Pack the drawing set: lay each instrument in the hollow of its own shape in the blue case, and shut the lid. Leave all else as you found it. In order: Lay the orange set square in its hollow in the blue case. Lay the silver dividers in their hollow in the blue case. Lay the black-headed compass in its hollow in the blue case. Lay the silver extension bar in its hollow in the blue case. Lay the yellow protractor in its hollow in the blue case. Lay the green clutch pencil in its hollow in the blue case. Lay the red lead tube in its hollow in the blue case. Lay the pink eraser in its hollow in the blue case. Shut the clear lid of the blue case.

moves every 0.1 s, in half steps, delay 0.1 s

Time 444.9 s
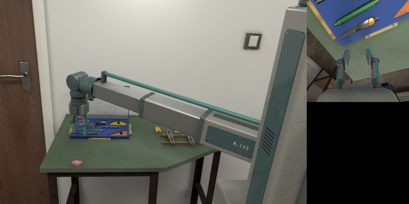C522 R430644512499600503594502466045e454589496

R523506358496534498500
R523510364496534498500
R521514374497532500500
R517516399497526500500
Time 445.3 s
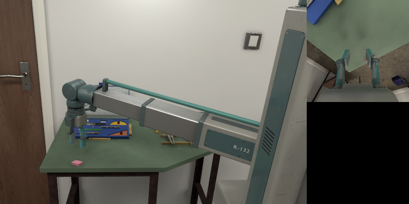C522 R434645487500600502585501447045e458590475

R511516428497518500500
R505512461497510500500
R502508482
hold
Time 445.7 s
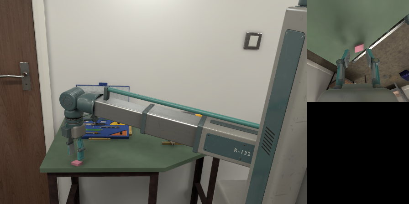C522 R436647475500600501579500438045e460592467

hold
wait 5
R500502500
R500506500
R501514499
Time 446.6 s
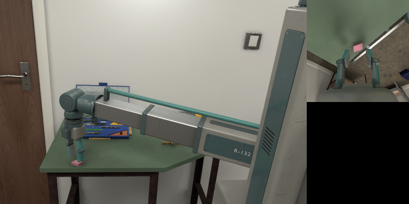C522 R436648475500600500579500438045e460593467

R501520499
R500526500
R500526500
R500520500
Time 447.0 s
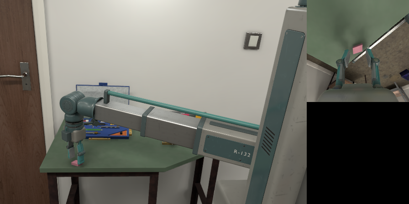C522 R436652475500600500579500438045e460596466

R500512500
hold
hold
R500500500500500500480
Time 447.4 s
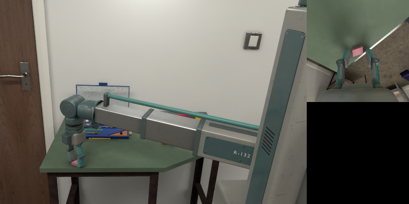C522 R436654475500600500579500438045e460598466

hold
hold
hold
hold
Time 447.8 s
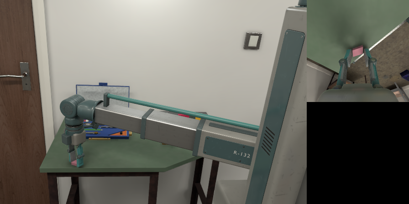C522 R436654475500600500579500438029e460598466

hold
hold
R500500500500500500495
hold
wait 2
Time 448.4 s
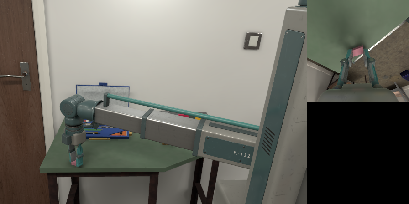C522 R436654475500600500579500438028e460598466

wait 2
R500494500
R501484501
R501466507
R503452519500498500500
R506450548501492501500
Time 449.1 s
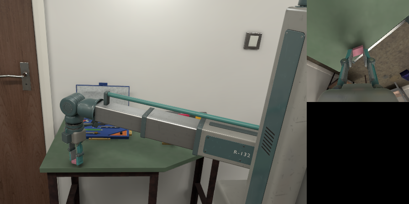C522 R436650475500600500579500438028e460593468

R510462583503488500500
R512478621503484500500
R513490647504482499500
R516498661504480499500
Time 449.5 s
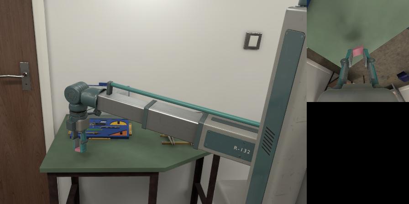C522 R438644491500600501583501444028e461589483

R517500665504478499500
R518500667504478499500
R518500667504480499500
R518500667506480500500
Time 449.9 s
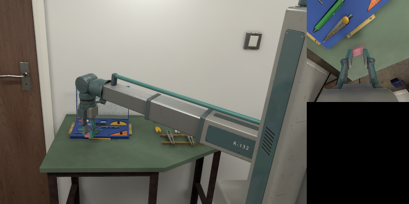C522 R441644520500600503590501456028e463589509

R517502665506480500500
R517502660504480499500
R516506652504480499500
R515510627503482500500
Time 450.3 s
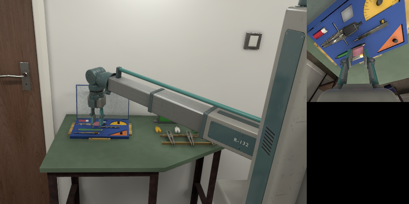C522 R444644550500600506594502467028e464589534

R511516595503486500500
R507516556
R503516527
hold
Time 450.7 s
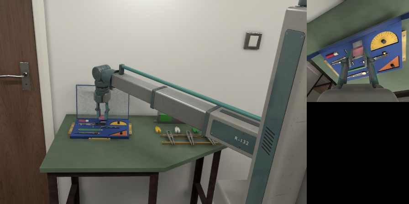C522 R446646566499600507597502475028e465591546

R500506503
hold
R499502499
hold
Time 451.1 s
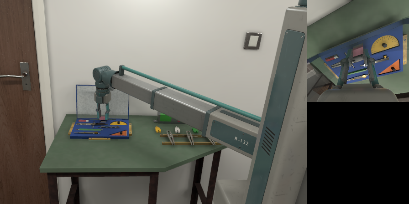C522 R446648566499600507597502475028e465592546

hold
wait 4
R500502500499500501500
R500508500
R500514500
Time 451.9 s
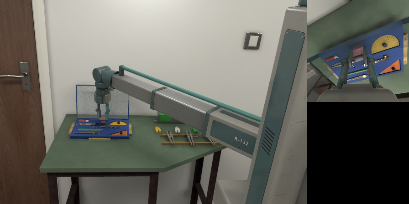C522 R446648566499600507597503475028e465593546

R500516500
R501516499
R501512499
R500508500
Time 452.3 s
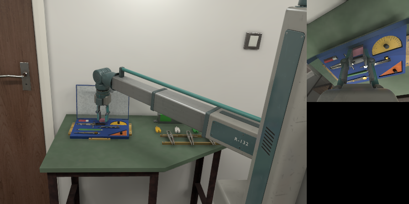C522 R446651566499600506597503475028e466595546

hold
hold
hold
R500500500500500500510
R500500500500500500506
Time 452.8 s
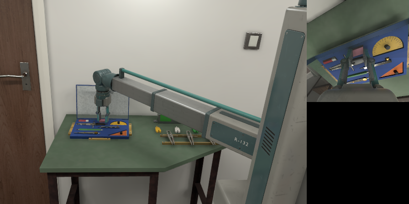C522 R446651566499600506597503475028e465595546

hold
hold
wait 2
R500494500
R500482500
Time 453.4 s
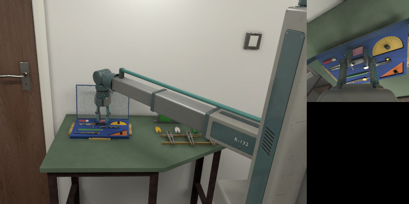C522 R446651566499600506597503475035e465595546

R501452499500498500500
R500422497500494500500
R499386493499484499500
R499366487496476498527
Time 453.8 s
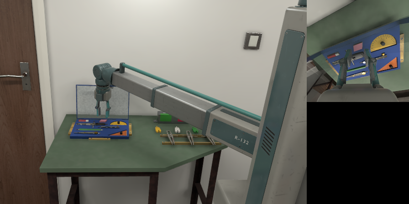C522 R446639566499600506598503478035e466585546

R499352484495468497500
R501352480493466498500
R500366482493466498500
R499388484495468497500
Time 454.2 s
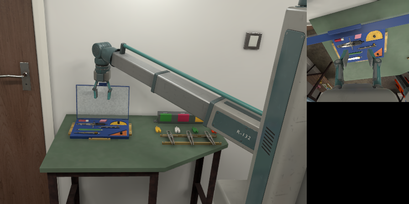C522 R446613562499600502600501498062e465561545

R499424490496476498500
R499456493496486498500
hold
R500494500499498499500
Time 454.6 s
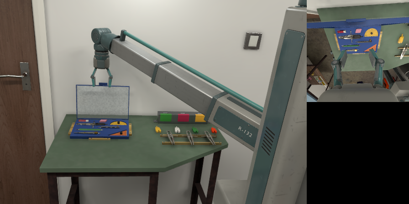C522 R446603561500600500600500509061e464552545

R500500500
hold
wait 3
R500500506
R499500517
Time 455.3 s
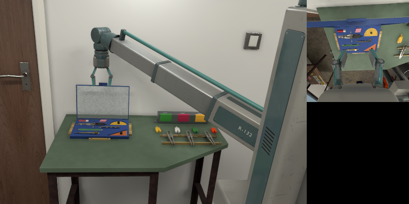C522 R446602561500600500600500510061e464552545

R496500541
R494500565
R491502580
R491506580
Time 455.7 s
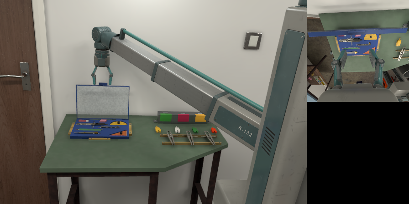C522 R445603571500600500600500510061e463552554

R494514562
R497518538
R498518515
R500512506
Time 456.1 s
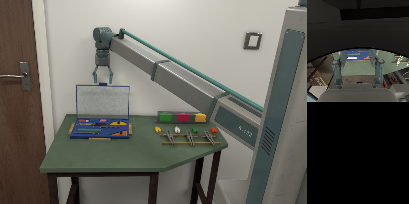C522 R444605579500600500600500510061e462554562

hold
R500504500
R500502500501500501477
hold
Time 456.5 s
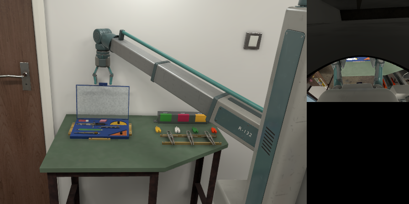C522 R444606579500600500600500510061e462555563

R500500500
hold
hold
R500500500499500499493
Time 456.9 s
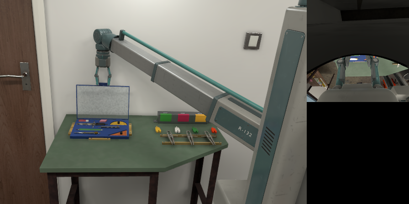C522 R444606579499600500600501510042e462555562

hold
hold
R500500500500500500504
hold
hold
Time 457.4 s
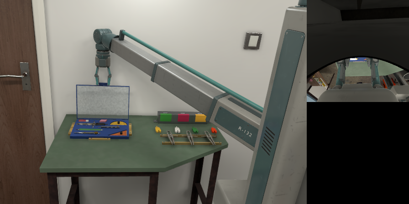C522 R444606579500600500600500510042e462555563

hold
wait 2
R500500497
R500498492
R503496479
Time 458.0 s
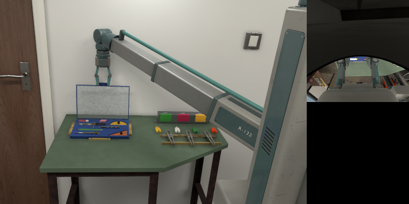C522 R444606579500600500600500510042e462555562

R503496462
R506496438
R507500418
R509508403
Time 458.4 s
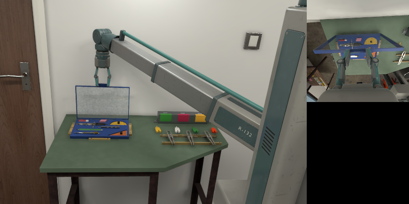C522 R445605570500600500600500510042e463554553

R510518394
R511532390
R510542391
R510556397
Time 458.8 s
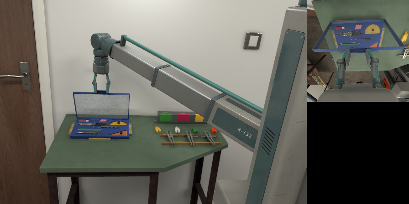C522 R447610550499600501600500510043e466559535

R509566403
R509576411
R509584420
R507592430
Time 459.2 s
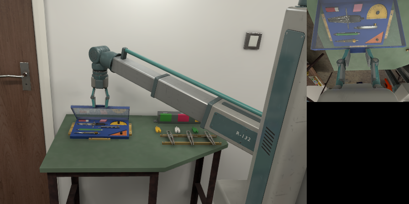C522 R448623534499600501600500510043e469571520

R507598439
R505596452
R503590465
R503576476
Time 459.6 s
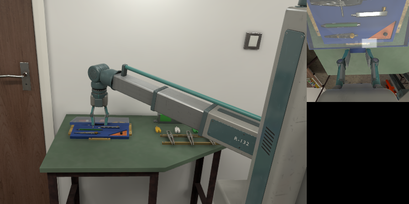C522 R449640525499600501600500510043e470586511

R502558487
R502536493
R502518496499500499510
R500506497499500499507
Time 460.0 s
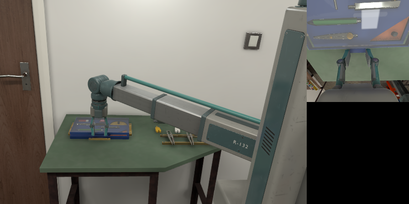C522 R450648523499600501600501510042e471593509

hold
hold
hold
hold
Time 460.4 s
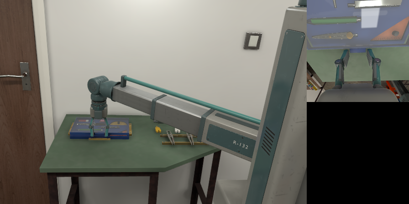C522 R450649523500600500600500510050e470593509

R500488500
R500480503
R499480523
R496490541
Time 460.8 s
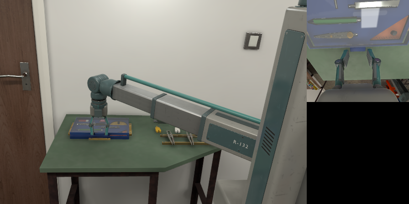C522 R450646524500600500600500510050e470591510

R495504539
R497512521
R500520506
R500522500
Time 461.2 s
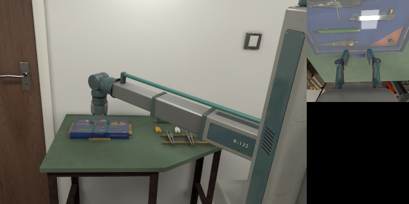C522 R449647529500600500600500510050e470592515

R500524500
R500524500
R500518503
R500520503
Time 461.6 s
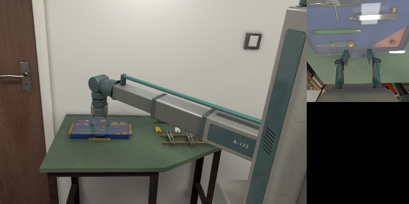C522 R449649529500600500600500510050e470594515

hold
hold
R500506500
R500490500500500500540
R500466497500500500540
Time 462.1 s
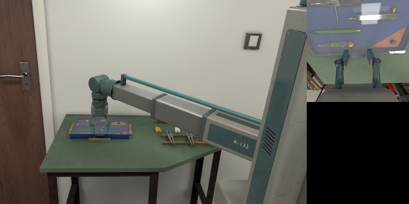C522 R449649529500600500600500510050e470593515

R502440490500500500540
R503416476500500500540
R503404465500500500538
R504408456
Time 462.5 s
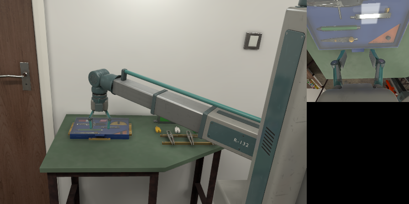C522 R449638526500600500600500510076e470582512

R505420458
R503446468
R503470479
R501486489
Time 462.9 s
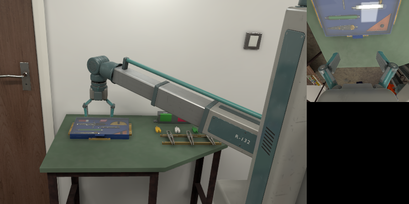C522 R450625520500600500600500510096e471572506

R500496497
hold
hold
hold
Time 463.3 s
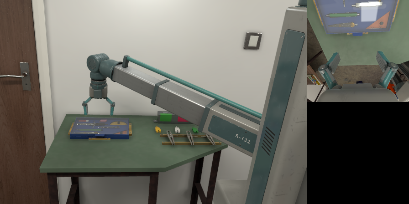C522 R450624519500600500600500510096e471571506

hold
hold
hold
hold
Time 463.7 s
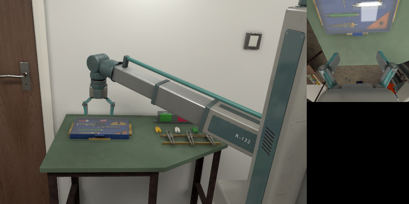C522 R450624519500600500600500510096e471572506

hold
hold
hold
hold
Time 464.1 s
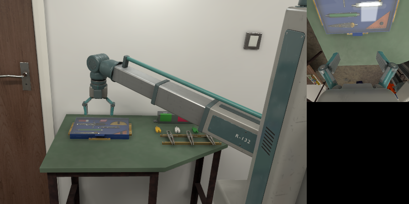C522 R450624519500600500600500510096e471572506

done
